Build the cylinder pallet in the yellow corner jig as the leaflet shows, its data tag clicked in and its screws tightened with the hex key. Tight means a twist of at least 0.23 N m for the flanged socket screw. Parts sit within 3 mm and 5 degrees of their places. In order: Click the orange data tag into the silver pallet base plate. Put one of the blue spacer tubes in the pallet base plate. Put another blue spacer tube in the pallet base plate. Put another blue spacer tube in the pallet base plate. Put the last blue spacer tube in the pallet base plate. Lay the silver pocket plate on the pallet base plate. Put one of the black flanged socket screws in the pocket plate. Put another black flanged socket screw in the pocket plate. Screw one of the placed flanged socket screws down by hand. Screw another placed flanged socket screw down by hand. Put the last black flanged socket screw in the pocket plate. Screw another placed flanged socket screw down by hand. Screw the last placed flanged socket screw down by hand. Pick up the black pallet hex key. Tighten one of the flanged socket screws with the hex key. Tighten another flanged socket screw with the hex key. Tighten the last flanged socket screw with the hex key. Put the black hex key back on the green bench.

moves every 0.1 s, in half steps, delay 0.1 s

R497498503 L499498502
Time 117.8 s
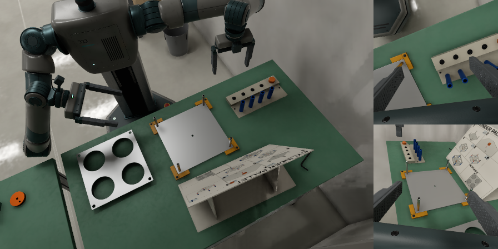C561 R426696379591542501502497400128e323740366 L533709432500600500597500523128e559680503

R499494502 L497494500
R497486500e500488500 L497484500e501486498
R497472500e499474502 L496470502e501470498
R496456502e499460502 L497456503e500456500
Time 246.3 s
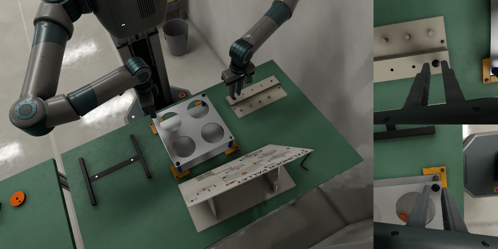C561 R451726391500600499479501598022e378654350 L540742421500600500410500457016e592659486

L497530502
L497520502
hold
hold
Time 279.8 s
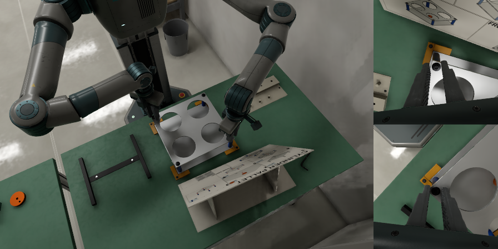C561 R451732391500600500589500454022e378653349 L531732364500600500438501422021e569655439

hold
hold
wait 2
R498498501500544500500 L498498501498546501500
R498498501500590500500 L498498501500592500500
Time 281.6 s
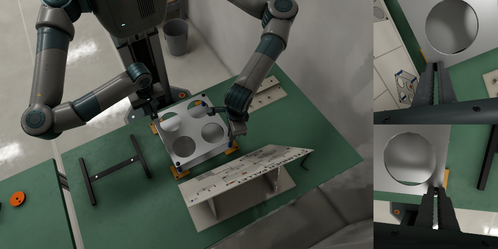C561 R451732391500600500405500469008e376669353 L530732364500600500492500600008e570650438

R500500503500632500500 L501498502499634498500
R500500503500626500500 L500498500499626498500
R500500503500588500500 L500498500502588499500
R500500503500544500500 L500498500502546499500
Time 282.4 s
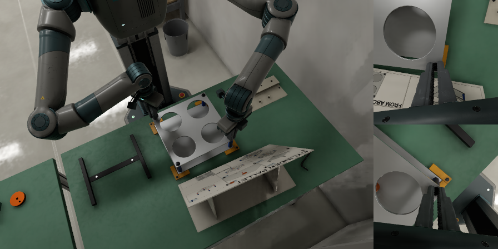C561 R451732391500600500416500554008e375676356 L530732364500600501574500567008e570649437

hold
hold
L498498504500500500500
R498496501 L498494504
R498486501 L498480504
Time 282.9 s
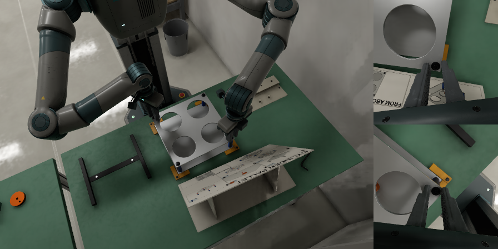C561 R451732391500600500416500554022e375676356 L531732363500600500574500568022e570649438

R501472502500496500500 L503462508500498500500
R506462501501478494500 L524454527497484502500
R511458501503452490503 L551456552497464505504
R517456499504422482500e474462490 L578470579495442509500
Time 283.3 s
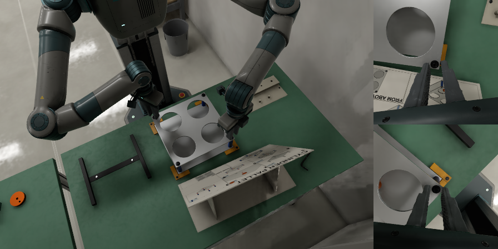C561 R452729391501600500414501551022e376674355 L531727365500600499572500569022e572647440

R524454501503398478504e466460489 L592478593493426513503
R533456497499384470500e465466494 L599486600494416515500
R539460495495380468500e469474496 L601488602495414517500
R544464491490380465500e473478498 L601490602496414518500
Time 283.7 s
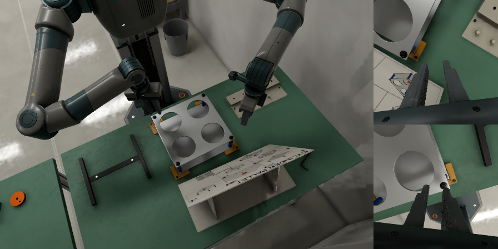C561 R456721390512599505401512498026e371668353 L547723379495600494538508592029e585645461

R544466491487382464503 L601490602498414520500
R545468490482382461500 L599488603499414521500
R547468488478384459500 L598488601500414523500e526492645
R545468490472388455500 L589488593501416524500e516490633
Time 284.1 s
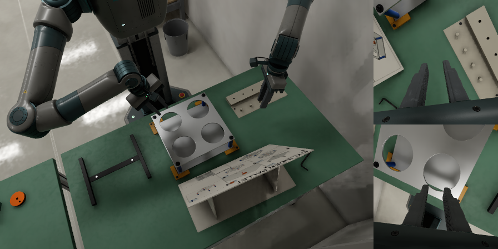C561 R464715388526596513432528432029e367664353 L565721397488598487485511598029e595646488

R545468490470390455500 L579490580501418524500e507492609
R543468489466394453500 L558492561503430520500
R544470488463396453500 L543494545504444518500
R543470489459400451500 L524494527503466513500
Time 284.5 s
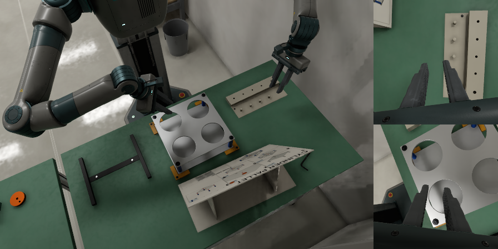C561 R471710387539590519490524404029e364664353 L578720411482597481442506582029e597644510

R544470488455402449500 L510496513502482506500
R543468489451404447500
R543468489448406447500e497508502
R543466489444410445500
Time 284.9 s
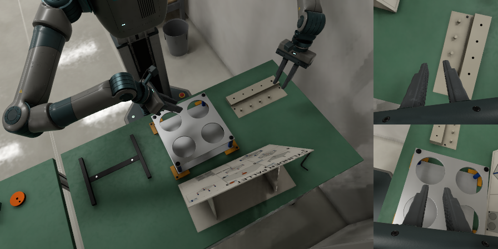C561 R480704384553581525557488419029e362666354 L583720415480596478426500568029e596644515

R543466489441414442500
R541468491439416442500 L498498501
R537470491437420440500
R535470493438428444500
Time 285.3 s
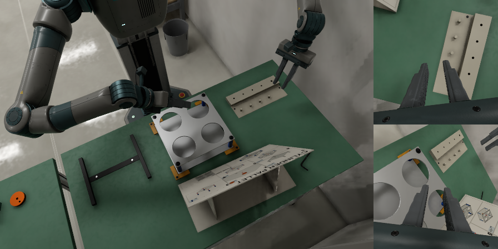C561 R488699382564571530577444469029e362668354 L583720415480596478426500568029e596644515

R529474492446442451500
R523478494457456462500
R513488497474476477500
R504494499
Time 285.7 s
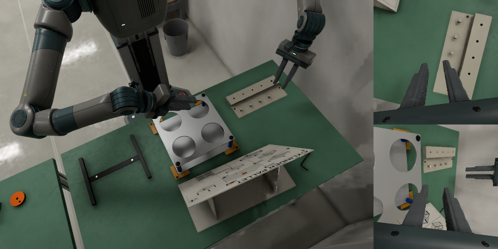C561 R494694381571561534558421519029e363672356 L583720415480596479426500568029e596644514

R498496501498498497500
hold
hold
hold
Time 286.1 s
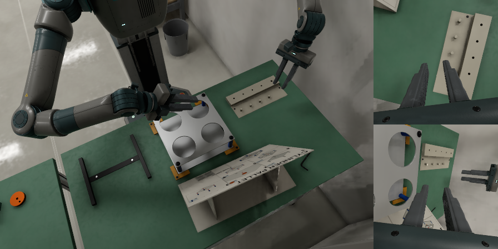C561 R495694380572560535554420526029e363673356 L583720415480596479426500568029e596644514

hold
R496498501 L496496501
hold
hold
R496498501
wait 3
B506500500
B518500500
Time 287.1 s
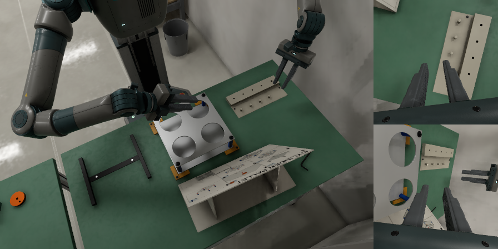C561 R495694380572560535554420526029e363673356 L583719415480596478426500568029e596644514

B530500500
B537500500
B537500500
B531500500
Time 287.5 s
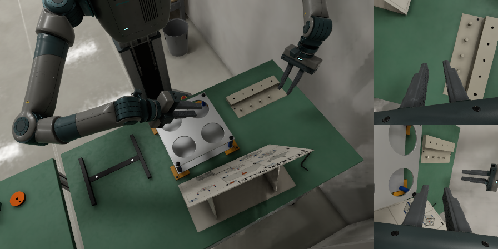C561 R500694370572560535554420526029e368673346 L588719405480596478426500568029e601644504

B518500500
hold
hold
hold
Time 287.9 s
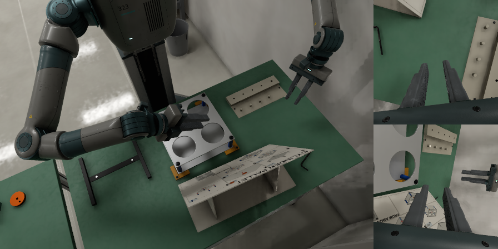C561 R504694361572559535554420525029e372673338 L592720396480596479427499568029e605644497

hold
hold
hold
hold
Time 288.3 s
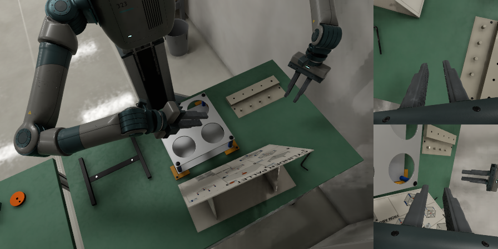C561 R503694363572560535554420526029e372673338 L591719398480596478426500568029e605644497

hold
hold
hold
hold
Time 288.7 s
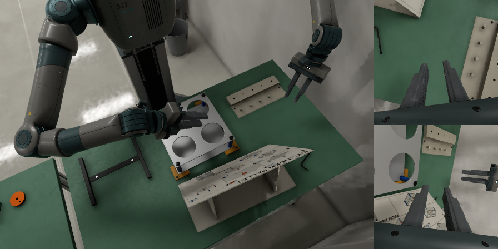C561 R503694363572560535554420526029e372673338 L591719398480596478426500568029e605644497

hold
L504502486
L514508469
L527518443
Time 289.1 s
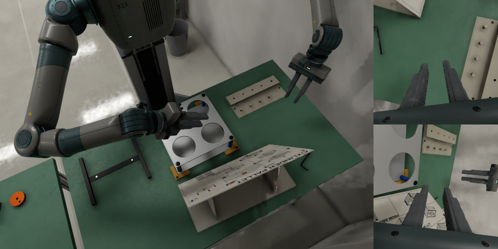C561 R503694363572560535554420526029e372673338 L591720397480596479426500568029e605644496

L538526422
L549532400
L556536387
L558540380
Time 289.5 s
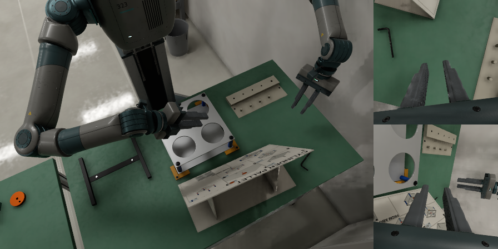C561 R503694363572560535554420526029e372673338 L598724385480596479427499568029e605647483

L558540383
L551540391e458528360
L541540407e454528374
L525540435e460526404
